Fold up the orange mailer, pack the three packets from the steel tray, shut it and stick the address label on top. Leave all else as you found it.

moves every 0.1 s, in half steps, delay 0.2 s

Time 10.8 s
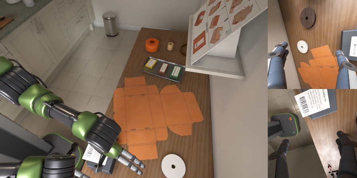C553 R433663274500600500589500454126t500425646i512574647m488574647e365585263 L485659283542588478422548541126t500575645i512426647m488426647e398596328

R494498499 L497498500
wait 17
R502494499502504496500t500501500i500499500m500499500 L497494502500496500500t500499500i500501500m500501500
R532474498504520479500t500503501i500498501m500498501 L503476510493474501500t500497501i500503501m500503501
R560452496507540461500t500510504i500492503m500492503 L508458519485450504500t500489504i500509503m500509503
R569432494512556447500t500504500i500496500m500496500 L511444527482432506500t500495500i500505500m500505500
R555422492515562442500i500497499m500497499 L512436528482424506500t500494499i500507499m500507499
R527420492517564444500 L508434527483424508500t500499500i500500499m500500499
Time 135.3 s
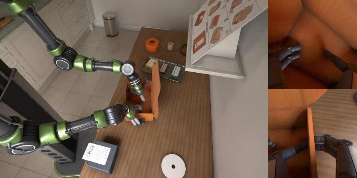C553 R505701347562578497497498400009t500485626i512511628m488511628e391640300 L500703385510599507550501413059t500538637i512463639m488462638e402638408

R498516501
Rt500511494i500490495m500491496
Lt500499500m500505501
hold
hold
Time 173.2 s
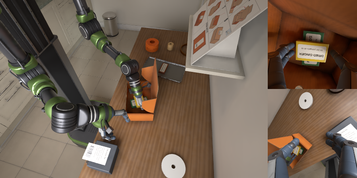C553 R478652314543590498428532438072t500455646i512544646m488544646e382622364 L501697376513599503525500403099t500559645i512443647m488443646e431622452

L470374536
L450400572
L436432606t500499500i500499499m500501500
L430460634502494499500t500496501i500501500m500504501
L435474651502488499500t500496500i500502500m500504500
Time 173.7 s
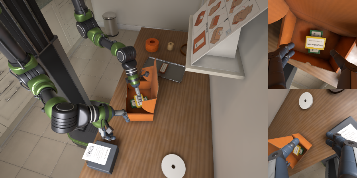C553 R478652313543590498428532438072t500455646i512544646m488544646e382622364 L496676381514599503525499403099t500559645i512443647m488443646e424623459

L453484657501476502500t500494501i500504501m500505501
L476494657501466502500t500486500i500511500m500511500
L517504644501456502500t500496500i500504500m500504500
L556516629503450500500t500497499i500503499m500503499
L592522606502450499500t500500499
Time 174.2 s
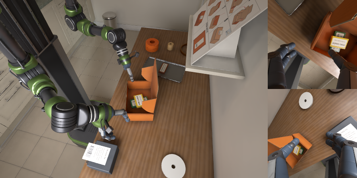C553 R478652314543590498428532438072t500455646i512544646m488544646e382622364 L485670411513599504535499406086t500551646i512448647m488449647e403620476

L612528587502454499500t500493500i500505500m500505500
L624530570502456499500t500499500i500501500m500501500
L630532561502460499500t500490499i500508500m500508500
L632532554502460499500t500499500i500503500m500503500
L632530551502462499500t500497500i500505500m500505500
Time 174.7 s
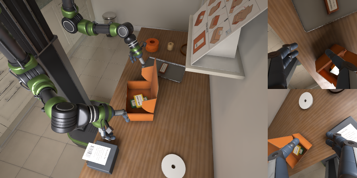C553 R478652314543590498428532438072t500455646i512544646m488544646e382622364 L502675432511599508564500423074t500544646i512453647m488454647e403621469

L632528551502462499500t500497500
L632528548502462499500t500490499i500506500m500506500
L632528548502462499500t500498500i500503500m500503500
L624526544502464499500t500496500i500504500m500504500
L587518533t500503501m500501500
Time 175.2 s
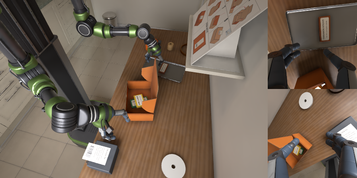C553 R478652314543590498428532438072t500455646i512544646m488544646e382622364 L529681443507599511583500444061t500538645i512459647m488460647e426623462

L545508518500486497500m500501500
L513502507
Lt500501500
hold
hold
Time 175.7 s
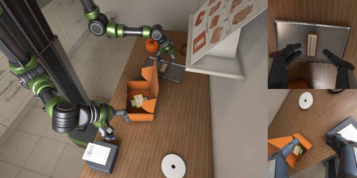C553 R479652314542591498428532438072t500455646i512544646m488544646e382622364 L546685449506599513591500458058t500538646i512462647m488463647e442620461

hold
L502530499
L502558499
L499568498
L499562498500500500500
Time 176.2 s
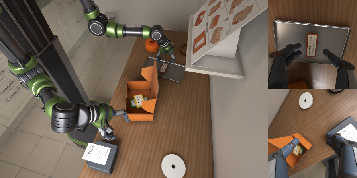C553 R478652314542591498428532438072t500455646i512544646m488544646e382622364 L546686449506599513591500459058t500538646i512462647m488463647e442620460

L497550500
L498542501
L498526501
hold
hold
